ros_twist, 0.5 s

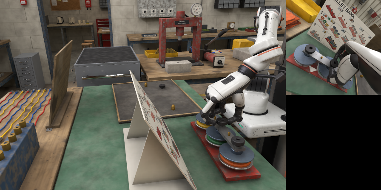R 485 431 93, 0 -1 -100, 100 -3 0, 24, tips 24 35 155, 24 97 156, 9 64 89, -14 61 79, -31 59 72. Base. Camera 854 1091 501, -12 -92 -37, -99 14 -3

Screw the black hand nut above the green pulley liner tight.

twist: {linear: {x: 0.002, y: 0.050, z: 0.011}, angular: {x: 0.00, y: 0.00, z: 0.00}}
gripper: {position: 0.025}
thumb: {thumb_x: 0.000, thumb_y: 0.000, thumb_z: 0.000}
index: {index_x: 0.000, index_y: 0.000, index_z: 0.000}
middle: {middle_x: 0.000, middle_y: -0.001, middle_z: 0.026}
ring: {ring_x: 0.001, ring_y: -0.007, ring_z: 0.021}
little: {little_x: 0.000, little_y: -0.006, little_z: 0.016}
cmd_vel: {linear: {x: 0.000, y: 0.000}, angular: {z: 0.000}}
